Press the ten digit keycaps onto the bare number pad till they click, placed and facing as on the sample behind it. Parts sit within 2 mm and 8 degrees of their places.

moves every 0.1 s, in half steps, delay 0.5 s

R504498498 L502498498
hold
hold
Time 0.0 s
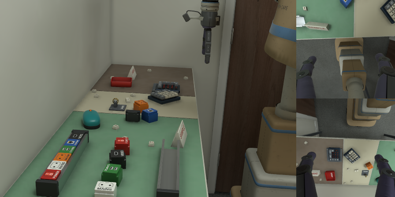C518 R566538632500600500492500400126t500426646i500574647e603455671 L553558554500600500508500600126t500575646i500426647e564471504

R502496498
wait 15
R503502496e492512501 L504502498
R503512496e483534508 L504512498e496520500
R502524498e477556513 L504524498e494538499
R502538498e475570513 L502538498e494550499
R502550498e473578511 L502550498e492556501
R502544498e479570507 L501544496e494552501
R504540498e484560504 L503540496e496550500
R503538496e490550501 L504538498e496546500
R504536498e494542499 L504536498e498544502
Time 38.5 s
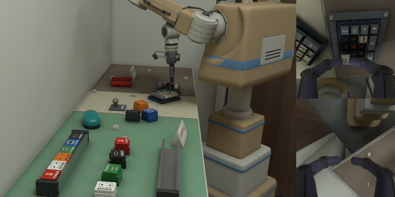C518 R594572719500600500430500429020t500481630i500518630e645498733 L533611648508600499509500600010t500514630i500487630e495514614

L500500496
hold
hold
Lt500498499i500504498
L500496498t500500501i500501500
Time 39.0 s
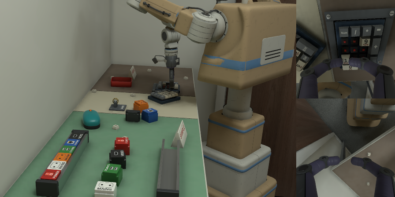C518 R594572719500600500430500429020t500481630i500518630e645498733 L533615649508600499509500600009t500514630i500488630e495517616

L502494498t500502500i500499500
L501492496
L501492496500500502500i500498500
L501492496501500506500t500495500i500504501
L501492496501500508500i500504501
L501492496501500508500t500495500
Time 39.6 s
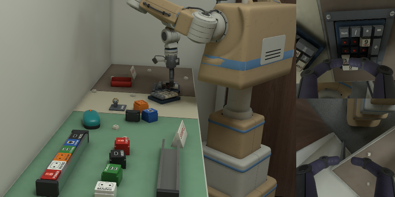C518 R594572719500600500430500429020t500481630i500518630e645498733 L533615649508600499509500600009t500514630i500488630e495517616

L502496498501500508500t500496500i500505500
L500502498501500506500t500497500i500505500
L500508498t500497500i500505500
L501512496i500501500
L501514496t500498498i500505497
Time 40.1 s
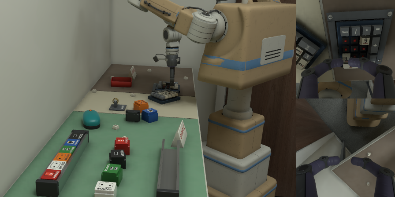C518 R594572719500600500430500429020t500481630i500518630e645498733 L533614648504600500509500600006t500512630i500489631e497515616

L500518496t500494496i500511493
L502518498t500490494i500517489
L502518498i500517491
hold
hold
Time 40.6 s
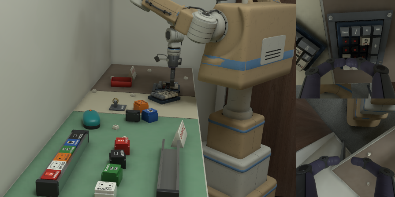C518 R594572719500600500430500429020t500481630i500518630e645498733 L533615648500600500509500600000t500508630i500494631e498515619

L502498498t500493497i500515493
L500476498t500501500i500504498
L492454497500492500500t500510502i500492501e500464482
L479442495500480498500t500512502i500487501e492456467
L453450492501452496500t500510502i500488502
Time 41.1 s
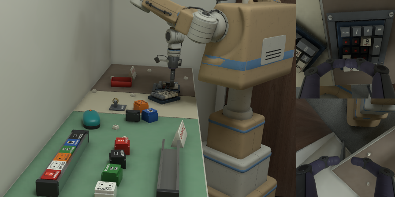C518 R594572719500600500430500429020t500481630i500518630e645498733 L533616648500600500509500600000t500506627i500493628e498516619

L422464490501424494500
L404482488501406492500i500497501
L400494488503400492500
L400498488505400493500
L400498488507400495500
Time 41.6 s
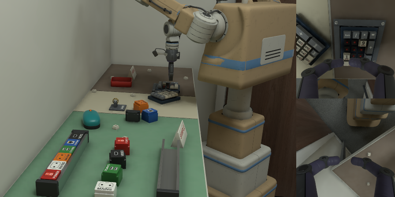C518 R594572719500600500430500429020t500481630i500518630e645498733 L529607648501600500498500600013t500516630i500487629e498510615

L402498486508400497500e476516440
L400498486508400499500e484512450
L402498490508400501500
L400498490508398501500
L404498490508400503500
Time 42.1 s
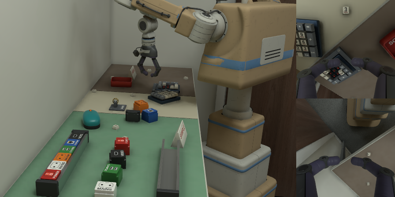C518 R594572719500600500430500429020t500481630i500518630e645498733 L503604646506600507421500561021t500519630i500482631e485513595

L404498490509400505500
L404496490507400507500
L402502492505398507500e501510528
L411524495505406509500e504518546
L421548496503418510500
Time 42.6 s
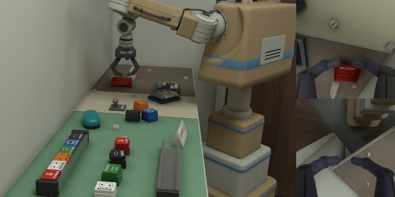C518 R594572718500600500430500429020t500481630i500518630e645498733 L476604643496599516404501472021t500519630i500482631e480517581

L449558496501444506500
L475556497500470504500
L494532499
hold
L504498500500500502500
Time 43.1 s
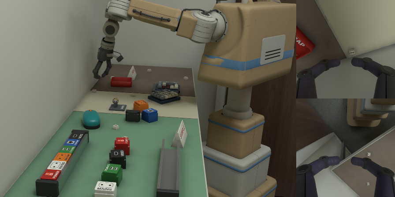C518 R594572718500600500430500429020t500481630i500518630e645498733 L447609641477597508470500405021t500519630i500482631e480524587

L504498500
hold
hold
hold
hold
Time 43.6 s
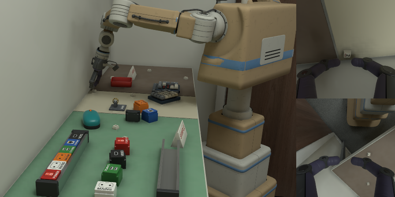C518 R594572718500600500430500429020t500481630i500518630e645498733 L444617640474596504483500401021t500519630i500482631e480529590

L504496500
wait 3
L503508494500510500500
L503516490500520500500
L501516492
L501510496502506500500t500494500i500505500
L502504500
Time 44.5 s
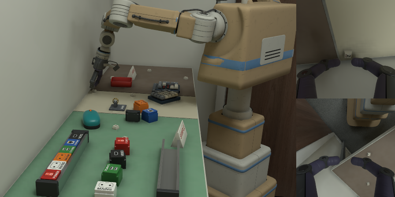C518 R594572718500600500430500429020t500481630i500518630e645498733 L444617640474596504483500401021t500519630i500482631e480529591

L504500500500500500500t500495500i500505500
Lt500497500i500505500
L502498498t500502500i500501500
Lt500500498i500504497
Lt500497497i500507495
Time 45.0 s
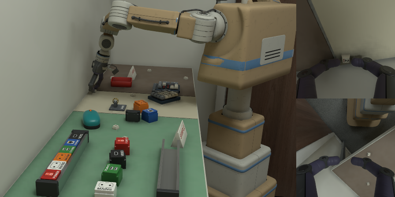C518 R594572718500600500430500429020t500481630i500518630e645498733 L444621639475596507474500404019t500518630i500483631e479531588

Li500507496
Lt500495498
Li500507497
hold
L504494500t500495498
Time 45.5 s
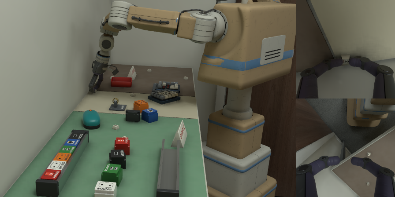C518 R594572718500600500430500429020t500481630i500518630e645498733 L444621639475596507474500404011t500515630i500487630e479531588

L514468500500504500500
L531440502500512500500
L567420508500530500500
L604416513500546500500e505444473
L627444516500556500500e506458483
L637476519500562500500e506476499
L642494521500564498500
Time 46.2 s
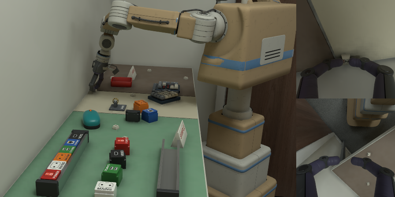C518 R593572719500600500430500429020t500481630i500518630e645498733 L445619639475596507473500404011t500514630i500487630e479530587

L642498521500564498500
L639500519498562498500
L641498519498562498500
L641498519500562498500
L641502519500564498500e527490571
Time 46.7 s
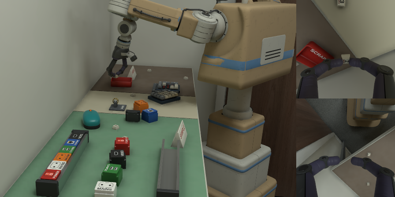C518 R594572718500600500430500429020t500481630i500518630e645498733 L471604644478596518436500423011t500514630i500487630e480519581

L631512520500560498500
L613522516500552498500
L576530509500534498500
L539528503500516498500
L514516498500506498500
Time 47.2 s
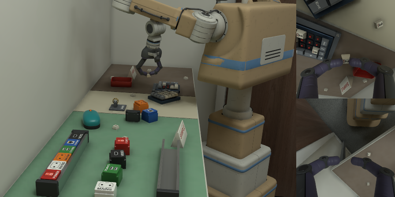C518 R594572719500600500430500429020t500481630i500518630e645498733 L508603649491596526405499470011t500514630i500487630e483516594

L504504498
hold
hold
hold
hold
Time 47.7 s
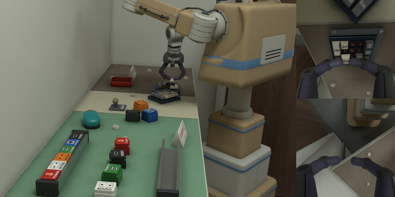C518 R594572719500600500430500429020t500481630i500518630e645498733 L534610654502596526400500509011t500514630i500487630e491520611

hold
L500498496
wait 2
L500498498
hold
L500502498
L500508498
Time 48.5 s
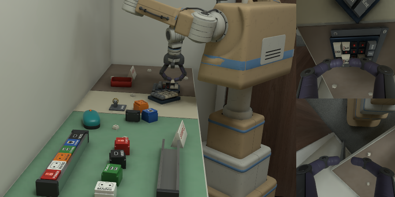C518 R594572719500600500430500429020t500481630i500518630e645498733 L534610653503596526400500509011t500514630i500487630e490520610

L500514498
L500516498
L502514498
L502508498
L500502498
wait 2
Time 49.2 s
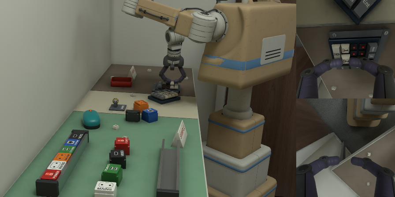C518 R594572719500600500430500429020t500481630i500518630e645498733 L533613654503596526400500509011t500514630i500487630e490522611

Lt500497498i500504498
Lt500500501i500501500
L500496496t500502500i500499500
L500494498
L502492500492502501500t500501500i500498500
L502492502484502502500t500494500i500505500
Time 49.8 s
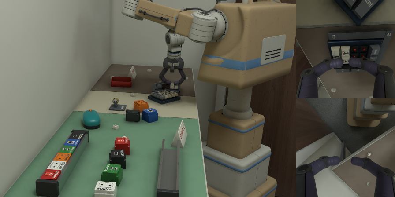C518 R594572719500600500430500429020t500481630i500518630e645498733 L533615654503596526400500509011t500514630i500487630e490524611

L502494502476500503500t500494500i500505500
L502496500474500503500t500495500
L502496500474500503500t500496500i500505500
L502500498478500503500t500497500i500505500
L502506498486500502500t500496500
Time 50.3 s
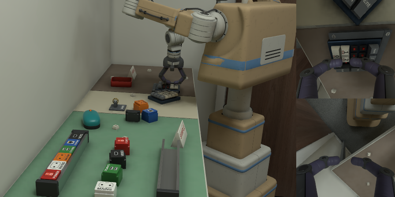C518 R594572719500600500430500429020t500481630i500518630e645498733 L533614654502597522400500510013t500516630i500486630e491523612

L500512496t500501500i500501500
L500514496t500497498i500506497
L500518496t500493496i500512493
L500520496t500489494i500517490
L498520496
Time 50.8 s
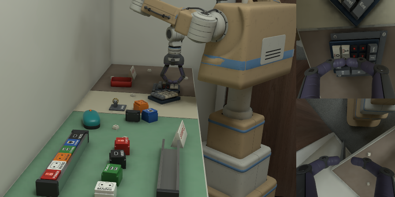C518 R594572719500600500430500429020t500481630i500518630e645498733 L534614654500600501400500510000t500508630i500494631e498521620

hold
hold
L500498496t500491497i500515493
L499476494t500496499i500509496
L493454493500496500500t500506501i500496500e494464483
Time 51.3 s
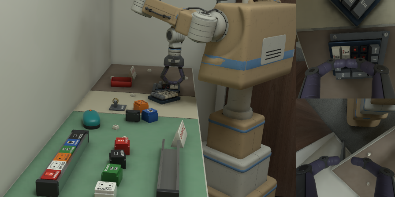C518 R594572719500600500430500429020t500481630i500518630e645498733 L534616654500600500400500510000t500506627i500495627e499522621

L484442488502490500500t500512502i500487501e488456471
L461448475502476500500t500512503i500486502e474462453
L435464460500460500500t500508501e464462434
L405482447498446498500e453478417
L385492438500434498500e447498402
L379498432500430500500
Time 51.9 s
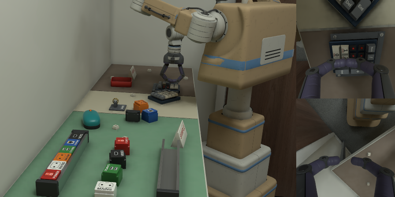C518 R594572719500600500430500429020t500481630i500518630e645498733 L532610653500600500400500508000t500509629i500494629e498516618

L383504434500432500500
L403526446498442500500
L426548457498456502500
L454560473498472502500
L480556488500488502500
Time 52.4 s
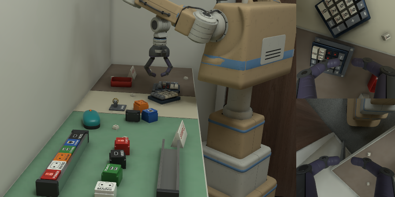C518 R594572719500600500430500429020t500481630i500518630e645498733 L513604643501600500405501469021t500519630i500481631e488511600

L494532497500496502500
L500510498
hold
hold
hold
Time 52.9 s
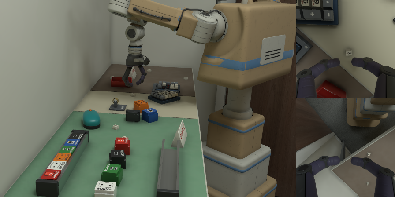C518 R593572718500600500430500429020t500481630i500518630e645498733 L489613630501600500430501429022t500520630i500481631e480520582

hold
L502496500
L504496501
hold
hold
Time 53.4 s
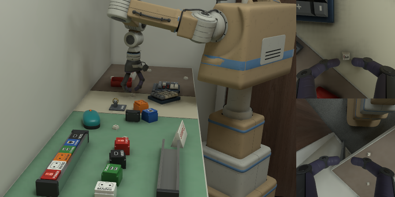C518 R594572718500600500430500429020t500481630i500518630e645498733 L488617629500600500431500427022t500520630i500481631e479523583

hold
L501506496500502500500
L501516496
L501516496500502502500e499506504
L502510498t500494500i500505500e501502508
L502504498e501504506
L502502498i500505500e500502504
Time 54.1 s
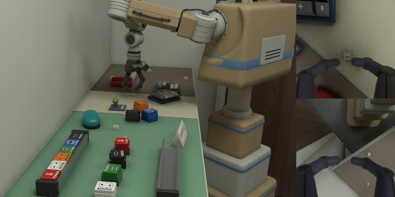C518 R594572718500600500430500429020t500481630i500518630e645498733 L489618630500600500431500428022t500520630i500481631e479523583

Lt500497500i500505500
Lt500498500i500505500
Lt500502499i500501499
Lt500500498i500504497
Lt500497497i500506495
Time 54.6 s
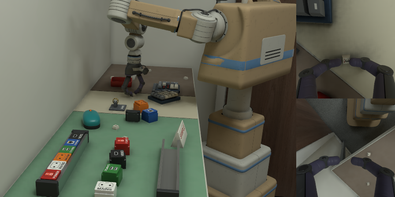C518 R594572719500600500430500429020t500481630i500518630e645498733 L489621629500600500430500428013t500515630i500485631e479525584

Lt500497499i500505498
L502498500t500496499i500505498
Li500506498
L502494500t500495498i500507497
L508470503502504500500
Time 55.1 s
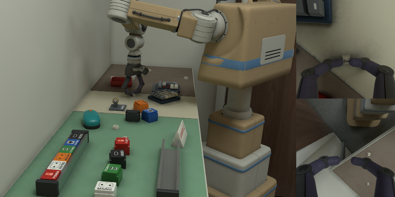C518 R594572719500600500430500429020t500481630i500518630e645498733 L489621629499600500430500428010t500515629i500488630e479524584

L519440510502510500500
L546418527500524500500t500494497i500508496
L574416543498540500500
L598444560498554500500
L611478569498560500500e545474601
L620494574500564498500e558484612
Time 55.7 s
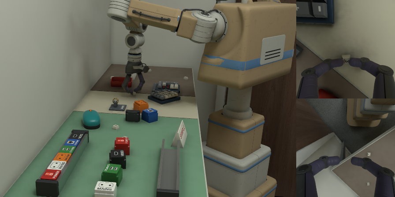C518 R593572719500600500430500429020t500481630i500518630e645498733 L490617630500600501429500430010t500514630i500488630e479523583

L615500568500562498500
L598512558502554500500
L581524548502544500500
L552530530502528498500
L522526511502514498500
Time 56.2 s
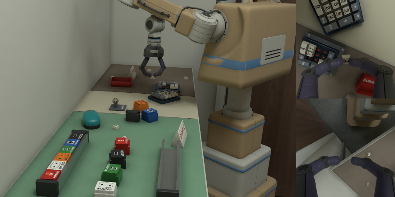C518 R594572719500600500430500429020t500481630i500518630e645498733 L513603645499600500405499467009t500514630i500488631e487512599

L506516501
hold
L500498496500500500500
hold
hold
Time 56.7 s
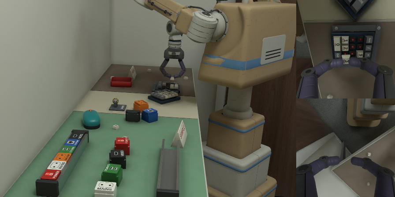C518 R594572719500600500430500429020t500481630i500518630e645498733 L534609658500600500400500506009t500514630i500488631e502514621

hold
hold
L500498496
L499498494
hold
hold
